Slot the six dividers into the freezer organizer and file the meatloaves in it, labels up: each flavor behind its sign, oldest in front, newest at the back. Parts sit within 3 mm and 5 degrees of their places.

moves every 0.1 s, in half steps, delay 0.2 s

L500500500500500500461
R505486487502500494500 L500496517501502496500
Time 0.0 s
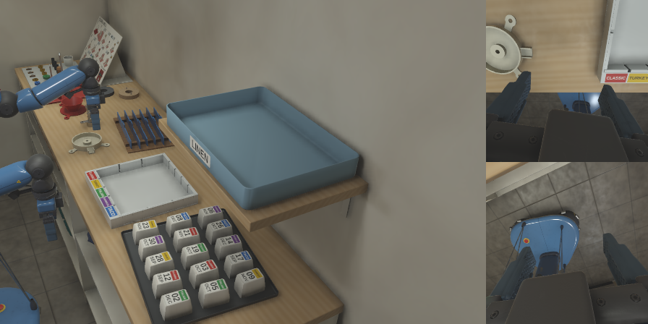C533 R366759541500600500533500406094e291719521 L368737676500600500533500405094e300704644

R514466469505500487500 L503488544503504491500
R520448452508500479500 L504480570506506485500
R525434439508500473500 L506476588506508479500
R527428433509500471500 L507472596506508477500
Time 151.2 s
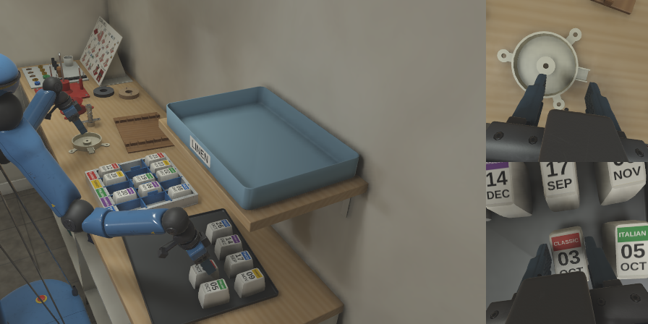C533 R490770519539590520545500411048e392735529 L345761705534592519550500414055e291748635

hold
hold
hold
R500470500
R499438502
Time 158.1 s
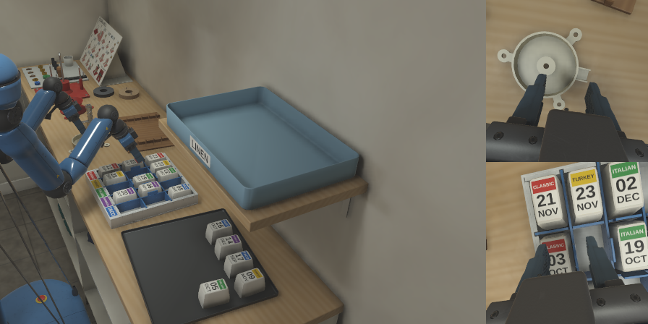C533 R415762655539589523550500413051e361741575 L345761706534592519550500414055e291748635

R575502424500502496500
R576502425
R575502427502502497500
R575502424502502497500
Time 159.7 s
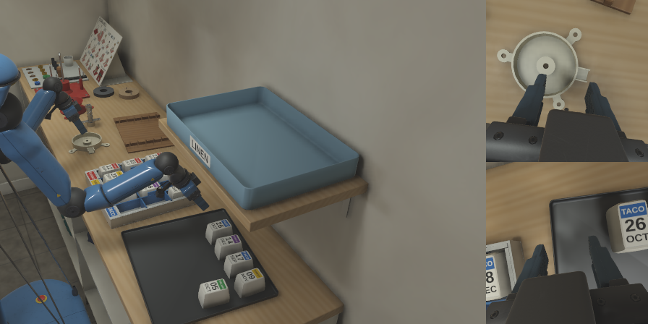C533 R483763587548584525547500412057e382741552 L345761705534592519550500414055e291748635

R560500440
R539500458
R516498482
hold
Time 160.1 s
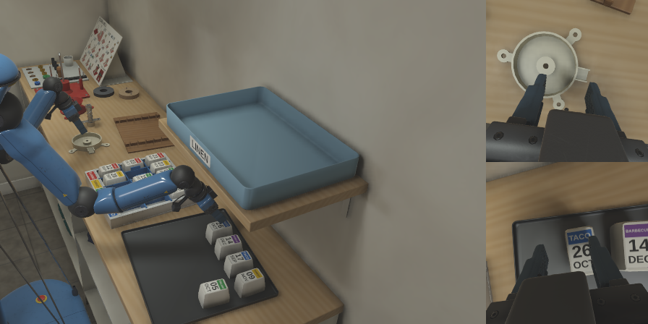C533 R498764572550583526546501411057e392736548 L345761705534592519550500414055e291748635

hold
hold
hold
hold
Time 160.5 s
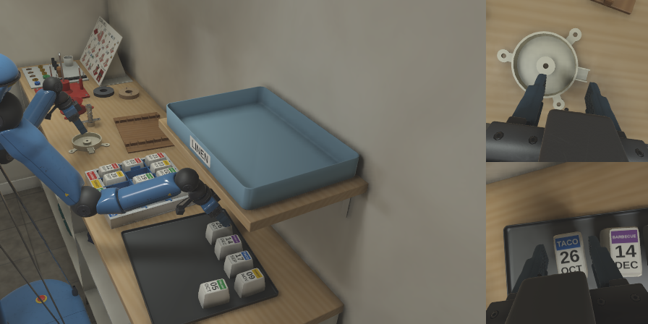C533 R500764569550583526546500411057e394735547 L345761705534592519550500414055e291748635

R502502501
hold
hold
hold
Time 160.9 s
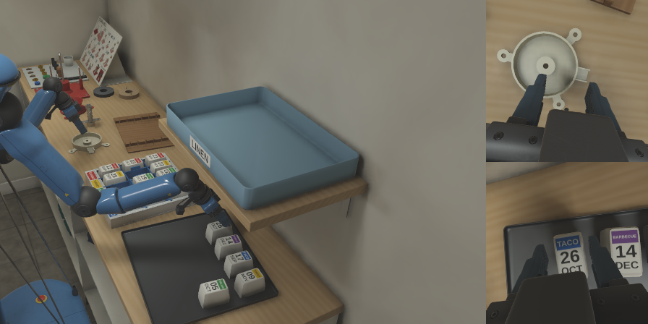C533 R500764570550583526546500411057e394735547 L345761705534592519550500414055e291748635

R498510499501500498497
R498522499
R498526499
R498524499
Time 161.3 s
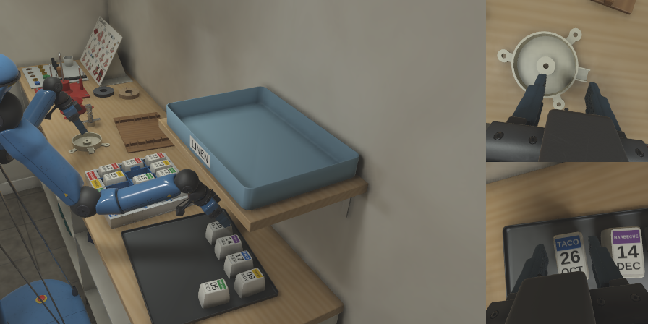C533 R500766570550582526546500411057e393735547 L345761705534592519550500414055e291748635

R500516500498502499497
hold
R499500502500500500497
R498498499
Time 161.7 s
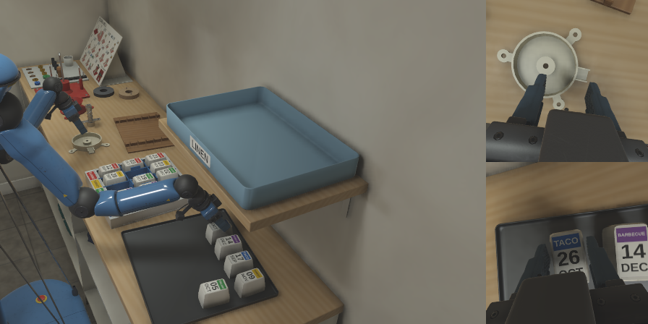C533 R500770570551582525545500411052e392736547 L345761705534592519550500414055e291748635

R498498499500500500497
hold
R500500500500500500497
hold
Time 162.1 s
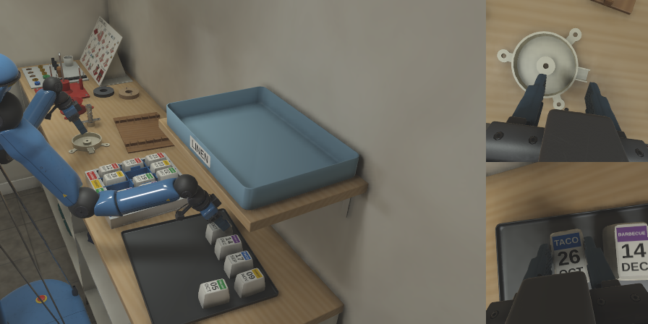C533 R500770570551582525545500411046e392736547 L345761705534592519550500414055e291748635

hold
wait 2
R500468500
R499436502
R491412506500500500500
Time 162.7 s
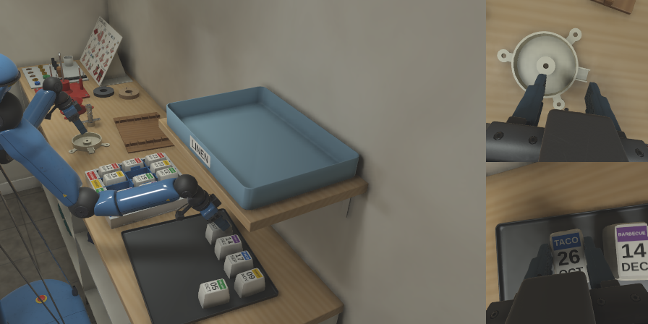C533 R500769570551582525545500411045e392736547 L345761705534592519550500414055e291748635

R474412515
R447440533500498500500
R420476550
R408496559500498500500
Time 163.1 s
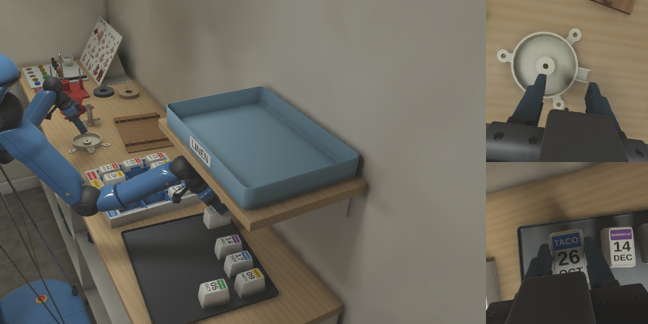C533 R496752572551582525545500411045e394735548 L345761705534592519550500414055e291748635

R407502560500496500500
R405504559
R406504557
R406502558500498500500
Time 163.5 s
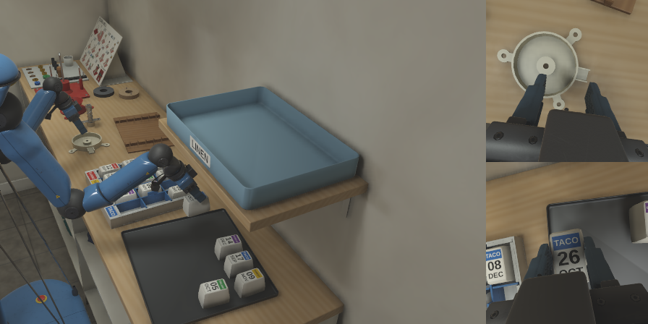C533 R476751585550583526547500412045e381741551 L345761706534592519550500414055e291748635

R405502559500496500500
R407504560
R409504557502498501500
R420502550502496501500
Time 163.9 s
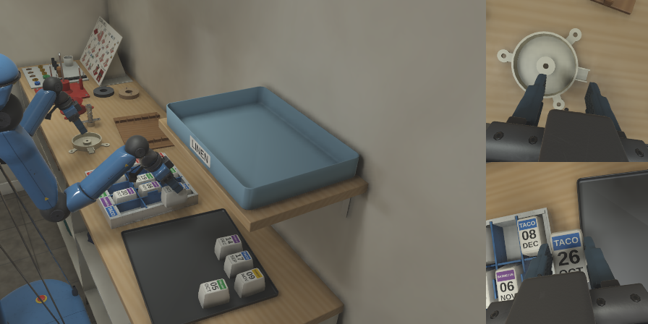C533 R456752598550582527548499412045e367746552 L345761705534592519550500414055e291748635

R437502539
R466500521
R489500507
hold
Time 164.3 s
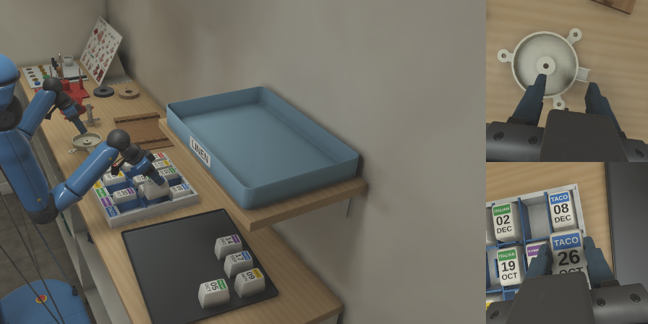C533 R441753607549582528550500413045e357747551 L345761706534592519550500414055e291748635

hold
R500518500
R500540500
R498556499
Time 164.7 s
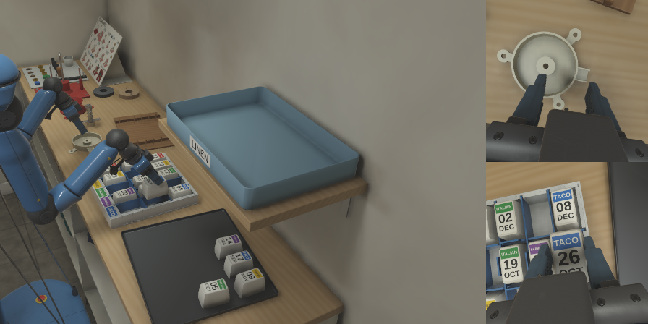C533 R440753608549583528550500413045e357748551 L345761705534592519550500414055e291748635

R498562499
R498550499
R498530499
R498514499
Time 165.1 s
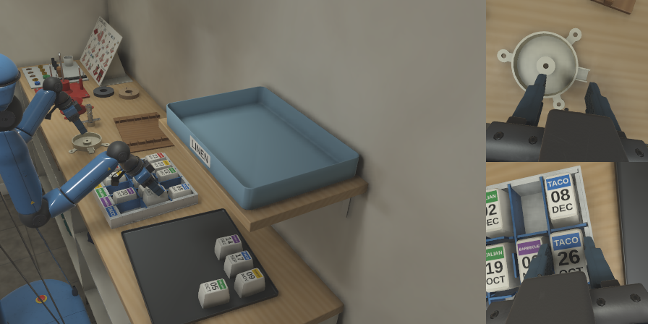C533 R440766608549583528550500413045e352748547 L345761705534592519550500414055e291748635

hold
hold
R500498500500500500506
hold
hold
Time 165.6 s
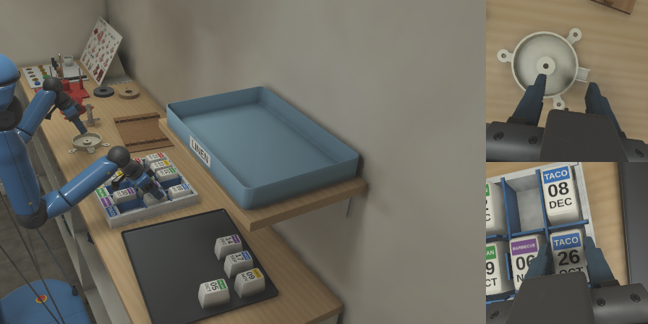C533 R439769608549583528550500413045e351748546 L345761705534592519550500414055e291748635

hold
R500496500
R503474495
R509454485500500500508
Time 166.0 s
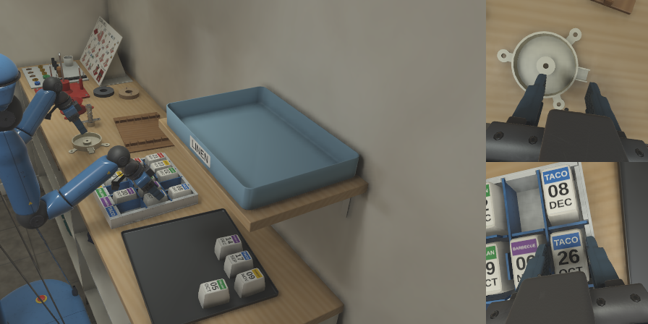C533 R440769608549583528550500413051e351748546 L345761705534592519550500414055e291748635

R525464455499502502500
R541484425498504503500
R550496411498504503500
R551500409498504503500
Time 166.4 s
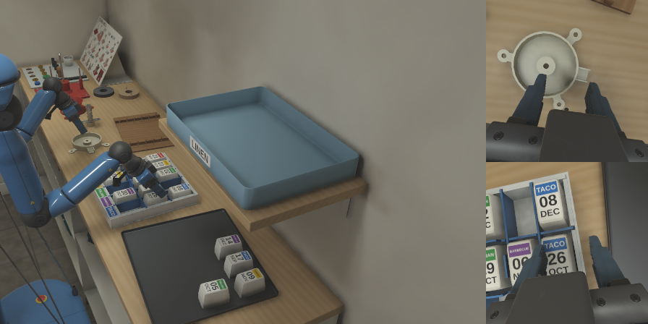C533 R444762601548583528549500413059e353748547 L345761706534592519550500414055e291748635

R548502410498504503500
R550502411496504502500
R550502411496504502500
R550502411499504502500
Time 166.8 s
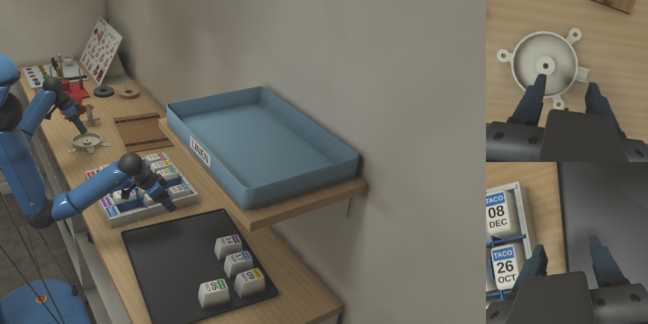C533 R455762581547585525547501412059e357748546 L345761705534592519550500414055e291748635

R551502409498504503500
R551502409498504503500
R550502411498506503500
R548502410496506502500
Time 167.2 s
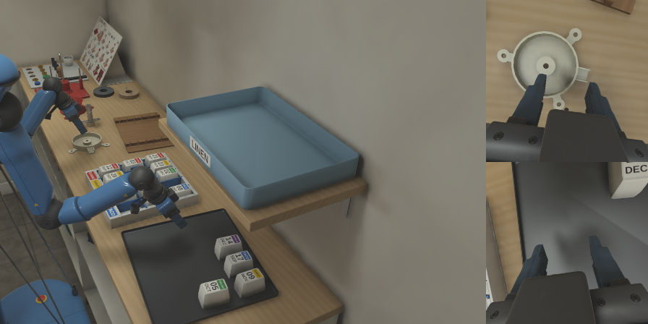C533 R466762560545586523545500411059e366746544 L345761705534592519550500414055e291748635

R548502410496504502500
R550502411498504503500
R550500411498504503500
R550500411498504503500
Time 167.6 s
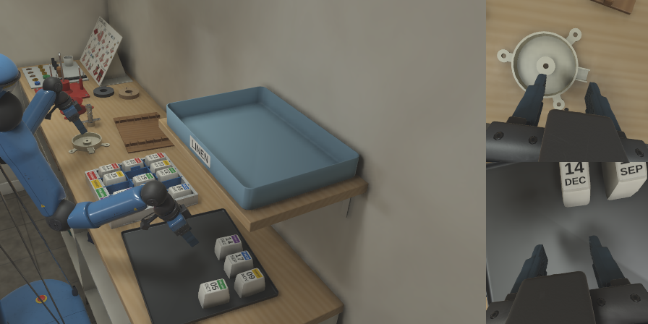C533 R477763540544587520542500409059e376743539 L345761705534592519550500414055e291748635

R550502411499504502500
R550502411499506502500
R548502410496506502500
R547500412496504502500
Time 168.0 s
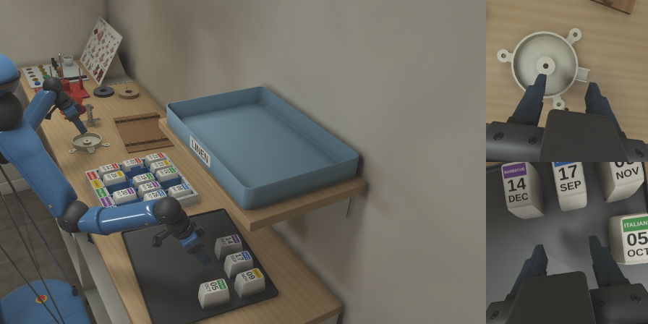C533 R488764520542589519539501408059e389737531 L345761705534592519550500414055e291748635

R541500425498504503500
R534500441
R517500468
R504498490
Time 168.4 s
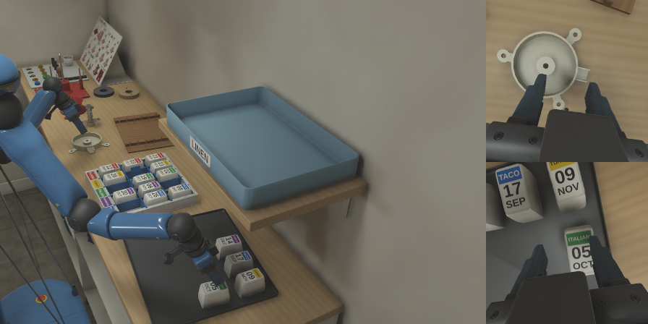C533 R498764502541590516536501407059e400728522 L345761705534592519550500414055e291748635

hold
hold
hold
hold
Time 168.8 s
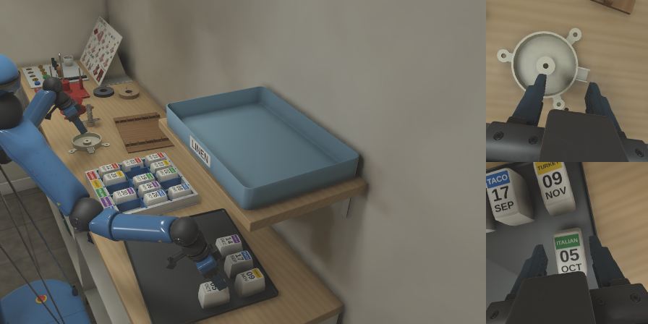C533 R499764500541590516536500407059e402725520 L345761705534592519550500414055e291748635

R500516500500500500497
R500530500
R497536501
R497532501500502500500
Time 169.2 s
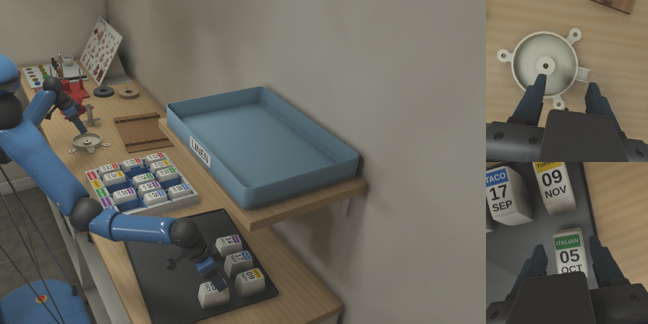C533 R499766500541590516536500407059e402725520 L345761705534592519550500414055e291748635

R500518500500502500497
R500504500
R500498500500500500497
hold
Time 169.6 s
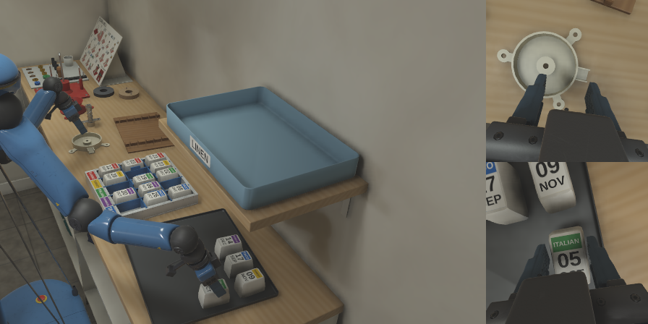C533 R499772500541590516535500406053e401726521 L345761705534592519550500414055e291748635

R500500500500500500497
hold
R500500500500500500497
hold
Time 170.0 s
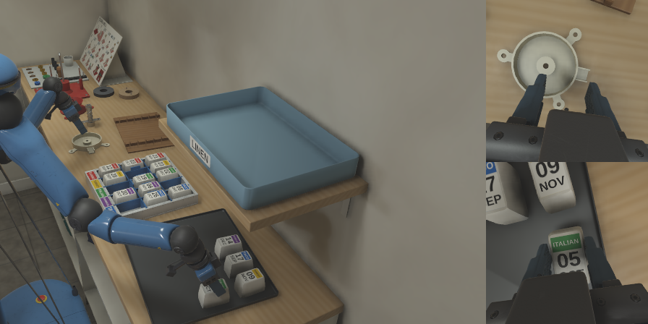C533 R499772500541590516535500406047e401726521 L345761705534592519550500414055e291748635

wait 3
R500468500
R499436502
R493412507
R483410520
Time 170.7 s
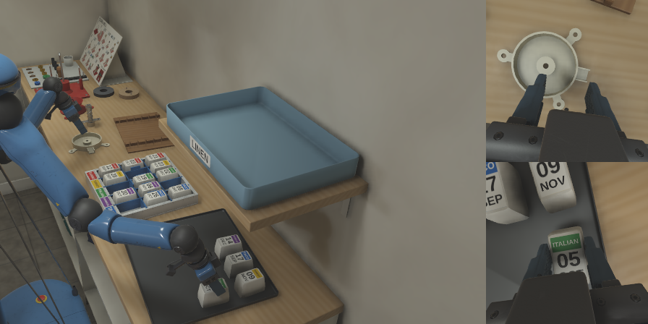C533 R499770500541590516535500406047e401726521 L345761705534592519550500414055e291749635

R461440549500498500500
R441476574500496500500
R433496586500496500500
R432500588500496500500
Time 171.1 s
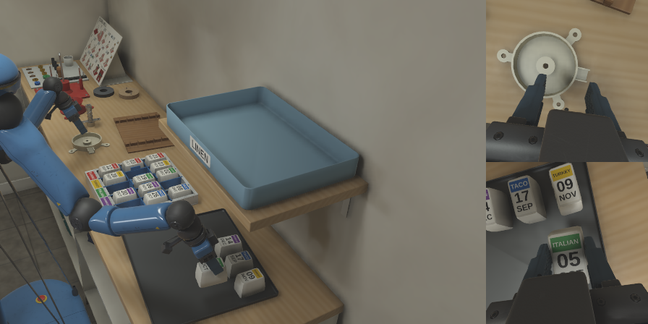C533 R495753505541590516536500407047e400728523 L345761705534592520550500414055e291748635

R432502588500496500500
R432502588500496500500
R431502587502496501500
R431502587502496501500
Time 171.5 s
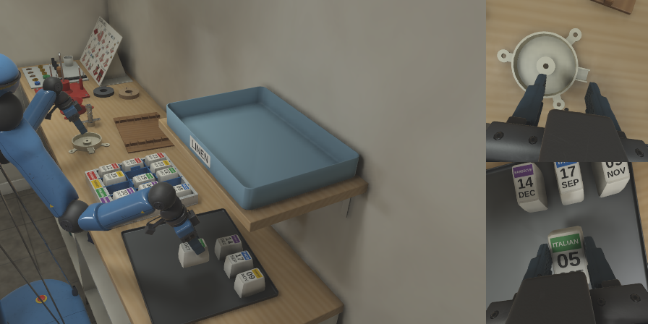C533 R480753524541590516538499408047e388738532 L345761705534592519550500414055e291748635

R432502588
R432502588500496500500
R432500588
R431500587502496501500
